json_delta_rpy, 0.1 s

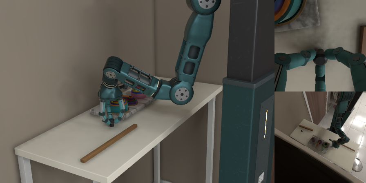R 372 192 29, 0 0 -100, -86 51 0, 19, tips 0 -17 152, 15 9 152, -16 9 152. Base. Camera -588 1151 590, 62 -72 -31, -77 -64 -3

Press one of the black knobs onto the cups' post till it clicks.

{"arm": {"position": {"x": 0.0, "y": 0.0, "z": 6.9}, "grip": 0.03}}
